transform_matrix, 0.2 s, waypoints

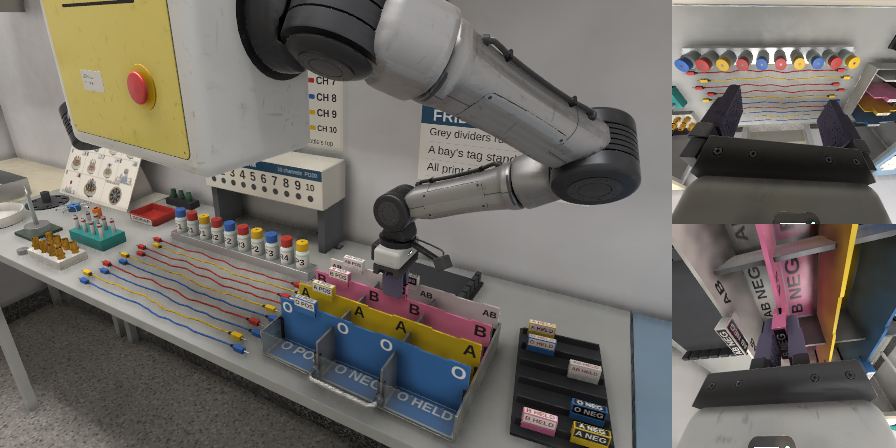R 312 -159 124, 0 0 -100, -100 -9 0, 12. L 393 369 310, 6 -6 -100, -6 -100 5, 94. Base. Camera -354 -528 609, 72 56 -41, 61 -79 -1
right matrix: 0.087 -0.996 -0.001 0.312 -0.996 -0.087 -0.003 -0.159 0.003 0.001 -1.000 0.124; gripper: 0.012
left matrix: 0.997 -0.061 0.057 0.393 -0.058 -0.997 -0.058 0.369 0.060 0.054 -0.997 0.310; gripper: 0.094
base: 0.000 0.000 0.000

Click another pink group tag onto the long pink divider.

right matrix: 0.087 -0.996 0.000 0.312 -0.996 -0.087 -0.003 -0.158 0.003 0.000 -1.000 0.102; gripper: 0.000
base: 0.000 0.000 0.001
